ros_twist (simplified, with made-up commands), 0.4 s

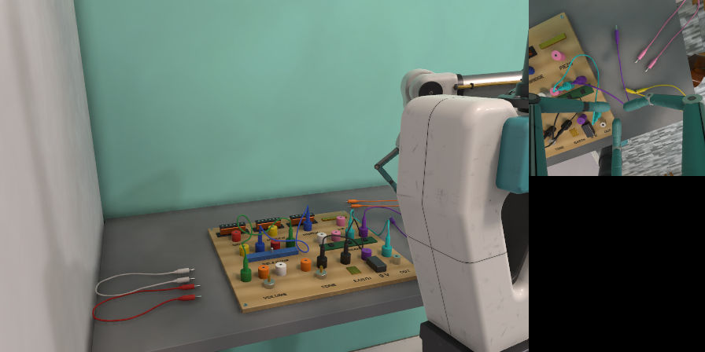R 466 -321 114, 0 -1 -100, -87 -50 1, 25, tips 0 -19 167, 16 9 168, -16 9 168. Base. Camera -262 415 516, 86 -40 -31, -43 -90 -1

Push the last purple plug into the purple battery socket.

twist: {linear: {x: -0.001, y: -0.005, z: -0.001}, angular: {x: 0.01, y: 0.00, z: 0.00}}
gripper: {position: 0.025}
thumb: {thumb_x: 0.000, thumb_y: 0.000, thumb_z: 0.000}
index: {index_x: 0.000, index_y: 0.000, index_z: 0.000}
middle: {middle_x: 0.000, middle_y: 0.000, middle_z: 0.000}
cmd_vel: {linear: {x: 0.001, y: -0.004}, angular: {z: -0.001}}
